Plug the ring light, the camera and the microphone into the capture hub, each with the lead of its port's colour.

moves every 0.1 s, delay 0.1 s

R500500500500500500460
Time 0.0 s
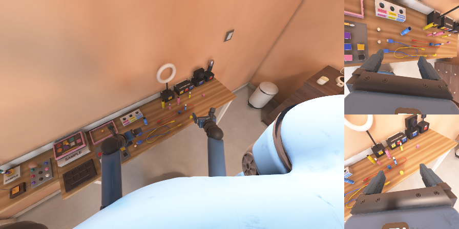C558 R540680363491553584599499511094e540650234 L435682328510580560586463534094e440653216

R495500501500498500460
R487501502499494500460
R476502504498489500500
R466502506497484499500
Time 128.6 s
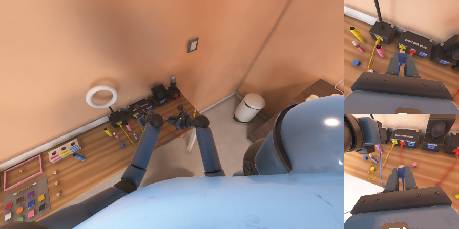C558 R489674349433561542553500585020e544652247 L443678360447564555573501569020e448649252

R513514516502504502500 L521534538500511499500
R513515516502504502500 L518537532500508499500
R512514515501504501500 L514536525500506499500
R510510512501503501500 L510529517
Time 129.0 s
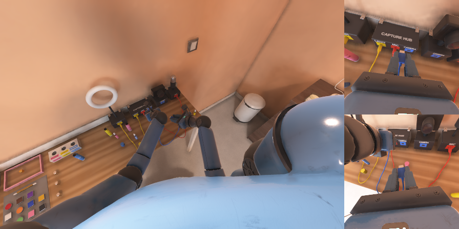C558 R494681356434558547558500581020e543653249 L452693376456564563582500557020e452643265

R507507508 L506521509
R503503504500501500500 L503511503500501500500
hold
hold
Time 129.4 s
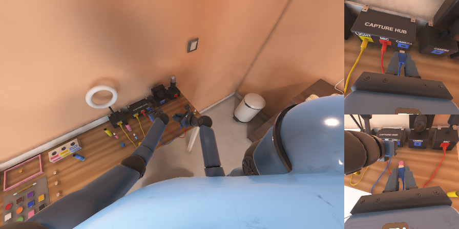C558 R497684360435557550561500580020e542653251 L455703381459565564584500554020e455639272

hold
hold
L497502506
L494504510
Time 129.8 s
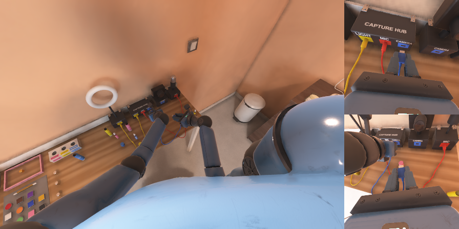C558 R497684360435557550561500579020e542653251 L455703381459565564584500554020e455639272

R500500500 L494503510
L495502507
L497500506
L497499505
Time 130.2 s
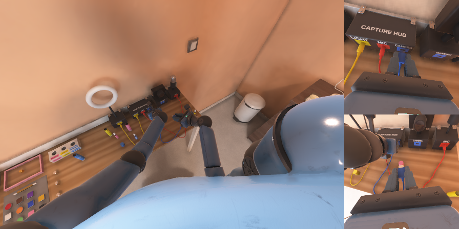C558 R497684360435557550561500579020e542653251 L453705385459565564584500554020e455636277

L496498506
L495498508
L493497510
L492497511
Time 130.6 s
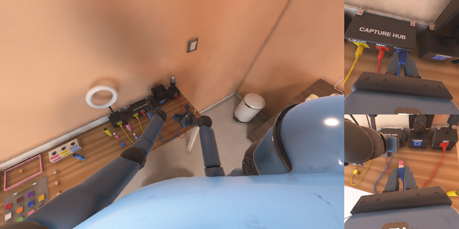C557 R497684360435557550561500579020e542653251 L452704387459565564584500554020e455634280

L492496513
L491495513
hold
hold
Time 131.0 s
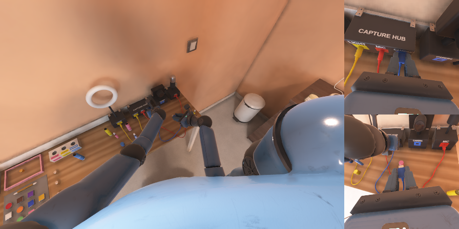C557 R497684360435557550561500579020e541653252 L451705389459567563584501554020e454632284

hold
hold
L494496508
L496498504
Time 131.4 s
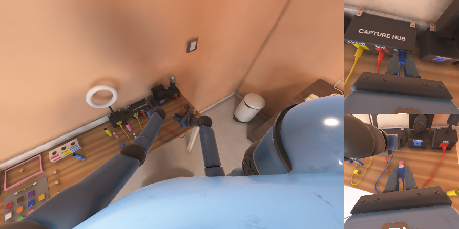C557 R497684360435557550561500579020e541653252 L451704389459567562584501554020e454632283

L498498500
L499499498
L500499497
L500500497
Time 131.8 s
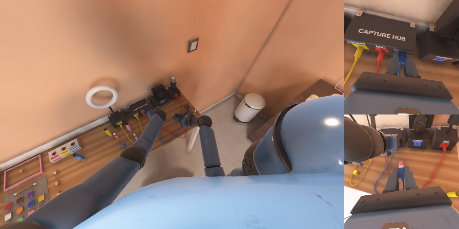C558 R497684360435557550561500579020e542653250 L452704387459565564584500554020e455634279

hold
hold
L501499496
hold
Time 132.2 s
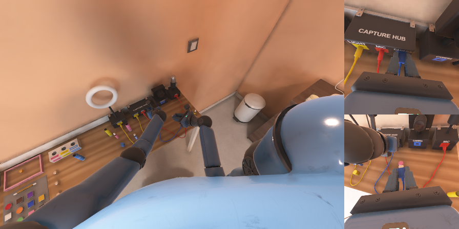C558 R497684360435557550561500579020e542653251 L452705387459564565584500554020e455634279

hold
L500498499500500500500
hold
hold
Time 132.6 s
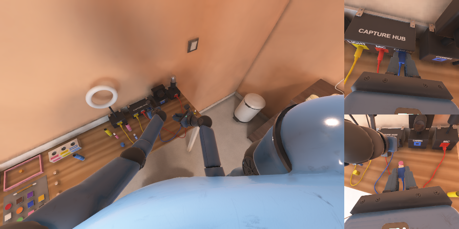C558 R497684360435557550561500579020e542653250 L452705387459564565584500554020e455634279

hold
L500499500500500500500
hold
hold
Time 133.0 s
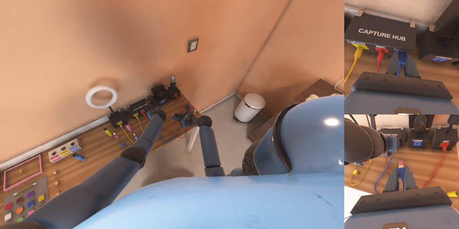C558 R497684360435557550561500579020e542653251 L452705387459565564584500554020e455634280

hold
L500499500500500500511
hold
hold
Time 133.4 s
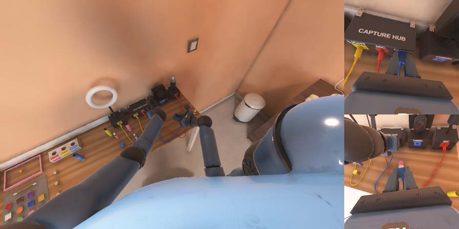C558 R497684360435557550561500579020e542653251 L452705388459565564584500554020e455634280

hold
hold
L500501499
hold
